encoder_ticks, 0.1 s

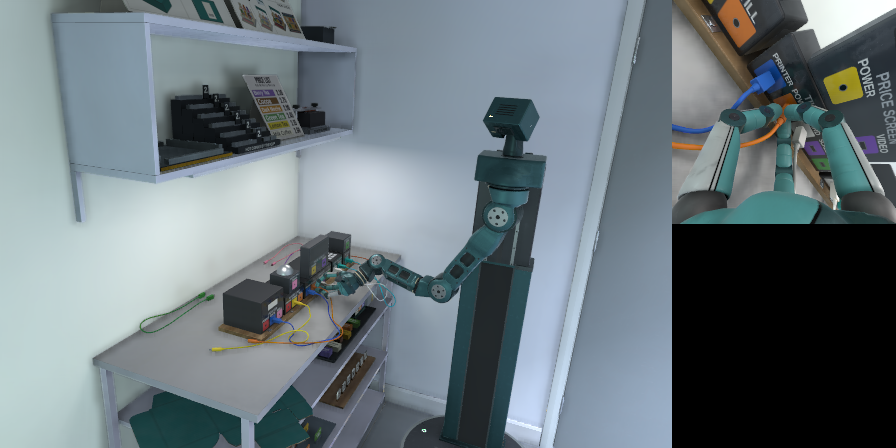R joints 100 23 79 50 -70 19, 88 -621 882, 9 -94 -32, -86 -23 44, 5, tips 0 -12 151, 8 5 150, -10 6 151. Torso joints 635. Base. Camera 1640 96 1671, -88 -37 -30, -40 92 4
3186,2305,2948,2611,1250,2268,5,0,-12,151,8,5,150,-10,6,151,635,0,0,2048

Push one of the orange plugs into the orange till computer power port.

3184,2318,2926,2613,1259,2261,18,0,11,138,-17,-10,130,17,-10,130,635,0,0,2048
